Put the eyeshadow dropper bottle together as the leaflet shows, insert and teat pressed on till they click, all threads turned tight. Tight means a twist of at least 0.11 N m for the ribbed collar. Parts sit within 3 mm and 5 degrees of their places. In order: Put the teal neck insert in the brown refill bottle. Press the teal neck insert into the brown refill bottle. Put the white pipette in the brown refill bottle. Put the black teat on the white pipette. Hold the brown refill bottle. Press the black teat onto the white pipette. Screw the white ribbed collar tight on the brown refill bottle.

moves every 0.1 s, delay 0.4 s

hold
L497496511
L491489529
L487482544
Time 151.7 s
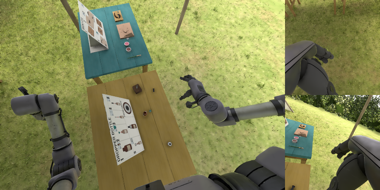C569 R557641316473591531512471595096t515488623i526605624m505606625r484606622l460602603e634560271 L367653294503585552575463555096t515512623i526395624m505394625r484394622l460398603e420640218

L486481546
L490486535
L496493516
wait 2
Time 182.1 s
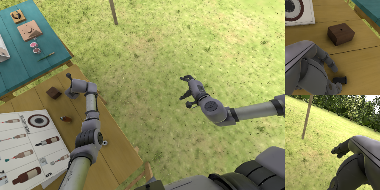C569 R557641315473591531512471595096t515488623i526605624m505606625r489540567l473538560e634560271 L379681334479578560576475559012t515473624i522434625m505457574r489460566l473463559e443631247

L497505505
L497507506
L498506506
L499504504
L500503502
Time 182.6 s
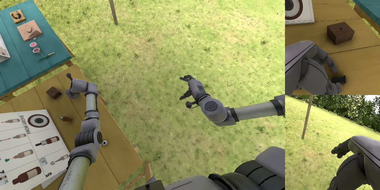C569 R557641316473591531512471595096t515488623i526605624m505606625r489540567l473538560e634560271 L378682335480578560576474559012t515473624i522434625m505457574r489460566l473463559e442630249

Li500498501
L501503500500500500500i500497501
Lt500498500i500499501
Lt500495500i500502501
Li500503500
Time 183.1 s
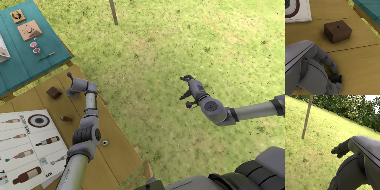C569 R557641315473591531512471595096t515488623i526605624m505606625r489540567l473538560e634560271 L378683337479577560576475560011t515473624i522436625m505457574r489460566l473463559e441627251

Lt500495500i500504500
Lt500496500i500505500
Lt500496500
Lt500496500i500504500
Lt500499500i500501500
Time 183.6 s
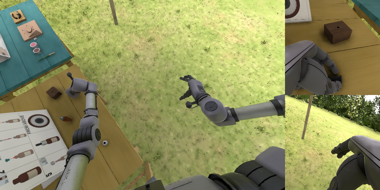C569 R557641316473591531512471595096t515488623i526605624m505606625r489540567l473538560e634560271 L377683337479577560576475560003t515467624i522440625m505457574r489460566l473463559e441627251

Lt500498499i500503499m500500499r500500499l500500499
Lm500500498r500500498l500500498
Lt500496499i499504499m500500497
Lr500500498l500499498
Lm500500498
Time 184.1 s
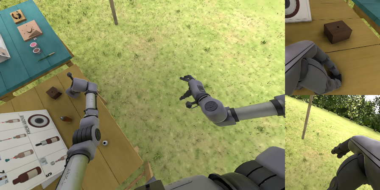C569 R557641316473591531512471595096t515488623i526605624m505606625r489540567l473538560e634560271 L377683337479577560576475560001t515465625i521443626m505457574r489460566l473463559e441627251

L502500500499500500500
L504489501497502506500
L506477502495504512500
L506473501494505516500
L505476500493505517500
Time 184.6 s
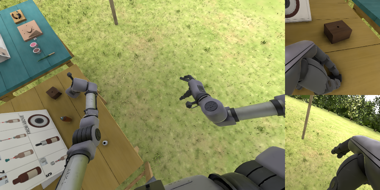C569 R557641316473591531512471595096t515488623i526605624m505606625r489540567l473538560e634560271 L378683337479578559576475560000t515465624i521444626m505456571r489460563l473462557e441627251

L506479500493505518500
L507480500493505518500
L508481500493506518500
L509481500493506519500
L509481500494506519500
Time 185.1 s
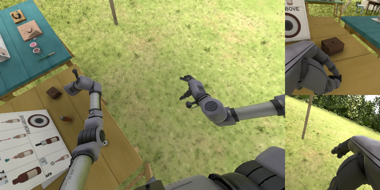C569 R557641315473591531512471595096t515488623i526605624m505606625r489540567l473538560e634560271 L380671337463576553584503554000t514464624i521444626m505456570r489460563l473462557e446630249

L510481501494506518500
L512483502493507518500
L513483502493507518500
L513485502494507518500
L514485503494508518500
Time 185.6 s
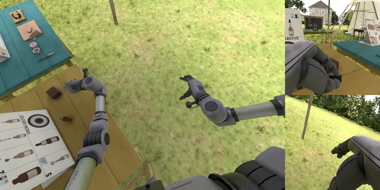C569 R557641316473591531512471595096t515488623i526605624m505606625r489540567l473538560e634560271 L384661337445567549583536543000t514464624i521444626m505456570r489460563l473462557e451633246

L515486504493508517500
L516487505493508517500t502497499
L518489506493509517500
L519491506492509516500
L518492506492509516500
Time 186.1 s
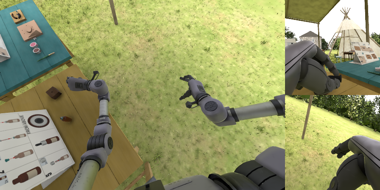C569 R557641315473591531512471595096t515488623i526605624m505606625r489540567l473538560e634560271 L391652339432554550571565526000t514464624i521444626m505456570r489460563l473462557e454636242

L519493506491510516500
L518495506491510515500
L519496507491510515500
L518498508490509514500
L518499508489510514500
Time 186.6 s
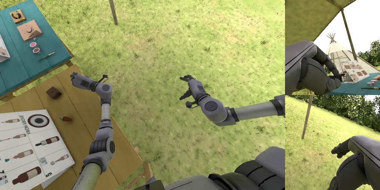C569 R557641316473591531512471595096t515488623i526605624m505606625r489540567l473538560e634560271 L400647342426541554552586505000t516464624i521444626m505456570r489460563l473462557e456639237

L518501507489510513500
L517503507489510512500
L516504508488510512500
L515504508487509512500
L515506507486509512500
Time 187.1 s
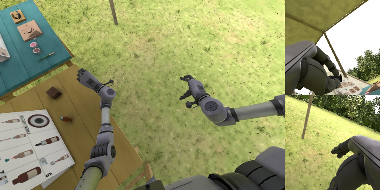C569 R557641315473591531512471595096t515488623i526605624m505606625r489540567l473538560e634560271 L410645346426533559527594481000t516464624i521444626m505456570r489460563l473462557e456642232

L514507507487510511500
L513507507486510511500
L512507507486509510500
L512507506485509510500
L511508506485510510500
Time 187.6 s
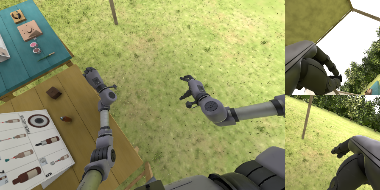C569 R557641315473591531512471595096t515488623i526605624m505606625r489540567l473538560e634560271 L418648350430532563502590457000t516464624i521444626m505456570r489460563l473462557e455644228

L510507505485510509500
L510507504485510508500
L511506503485510508500
L511506503485510508500t500497500
L511504502485510508500
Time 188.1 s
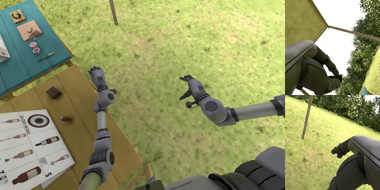C569 R557641315473591531512471595096t515488623i526605624m505606625r489540567l473538560e634560271 L425652353434536565477574436000t516464624i521444626m505456570r489460563l473462557e454646225

L511502501485511507500
L513500500485512506500
L514498499486513506500
L515496497486514505500
L515495496487514504500
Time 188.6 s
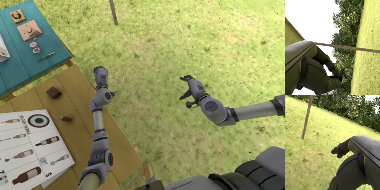C569 R557641315473591531512471595096t515488623i526605624m505606625r489540567l473538560e634560271 L431655354441546566453547425000t515464625i521444626m505456570r489460563l473462557e452646224

L510496498492509503500
hold
hold
hold
hold
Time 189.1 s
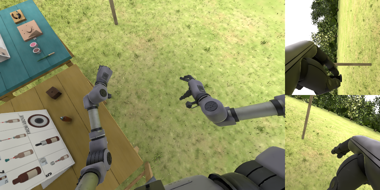C569 R557641316473591531512471595096t515488623i526605624m505606625r489540567l473538560e634560271 L438654353449554567436528429000t515464625i521444626m505456570r489460563l473462557e451645226

R502500502500501500500
R507500505500503499500
R514500510500505498500
R521500514500508497500
R528500518500511497500
R535500521500513496500
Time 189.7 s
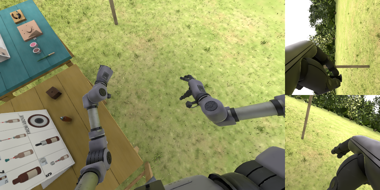C569 R558641316474591532514471595096t515488623i526605624m505606625r489540567l473538560e635560271 L438654353450555567435528429000t515464625i521444626m505456570r489460563l473462557e451645226

R542501521498516496500
R547503519496518497500
R550506517495519499500
R550510512493520501500
R548515507489520503500
